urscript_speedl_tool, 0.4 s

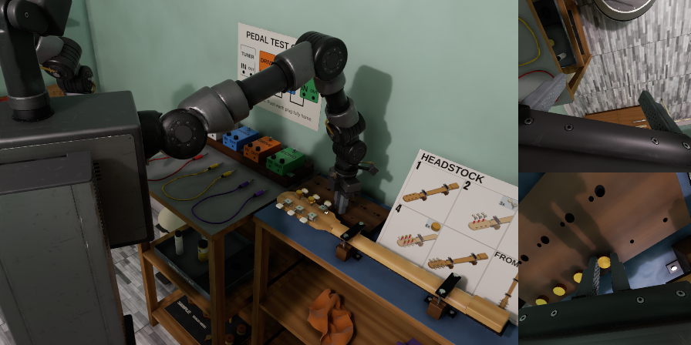R 275 784 1064, 0 100 0, 37 0 -93, 17. L -477 618 1103, 0 100 0, -94 0 -33, 110. Base. Camera 829, 2 53 85, 100 -3 0

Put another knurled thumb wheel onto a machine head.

speedl(in_tool([-0.010, 0.003, -0.072, 0.00, 0.00, -0.66]), a=5) # right
rq_move(255) # right
speedl(in_tool([0.000, 0.000, 0.000, 0.00, 0.00, 0.00]), a=5) # left
rq_move(0) # left
set_base([0.000, 0.000, 0.000])
